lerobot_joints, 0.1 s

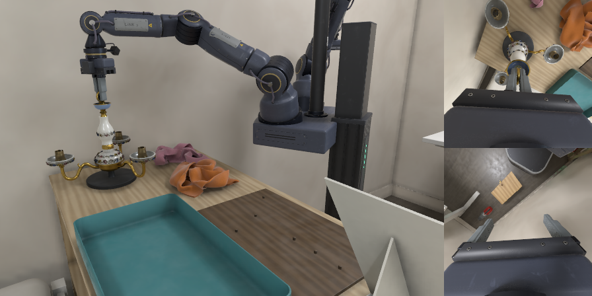R joints 49 -35 -24 119 -20 74 -9, 43 -439 346, 0 0 -100, 87 50 0, 110. L joints 8 56 -80 43 47 92 37, 519 559 295, 0 0 -100, -100 -3 0, 6. Torso joints 573. Base. Camera -373 1233 430, 51 -81 -29, -85 -53 -2
{"right_j1.pos": 49.2, "right_j2.pos": -34.6, "right_j3.pos": -24.0, "right_j4.pos": 119.4, "right_j5.pos": -20.3, "right_j6.pos": 73.9, "right_j7.pos": -9.2, "right_grip.pos": 100, "left_j1.pos": 8.2, "left_j2.pos": 55.9, "left_j3.pos": -79.5, "left_j4.pos": 42.6, "left_j5.pos": 47.1, "left_j6.pos": 91.8, "left_j7.pos": 37.2, "left_grip.pos": 5, "t1.pos": 573.1, "forward.pos": 0.0, "left.pos": 0.0, "turn_left.pos": 0.0}

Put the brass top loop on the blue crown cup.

{"right_j1.pos": 49.2, "right_j2.pos": -34.6, "right_j3.pos": -23.9, "right_j4.pos": 119.4, "right_j5.pos": -20.3, "right_j6.pos": 73.9, "right_j7.pos": -9.1, "right_grip.pos": 100, "left_j1.pos": 8.2, "left_j2.pos": 54.9, "left_j3.pos": -77.0, "left_j4.pos": 43.0, "left_j5.pos": 44.6, "left_j6.pos": 90.8, "left_j7.pos": 8.1, "left_grip.pos": 0, "t1.pos": 573.2, "forward.pos": 0.0, "left.pos": 0.0, "turn_left.pos": 0.0}
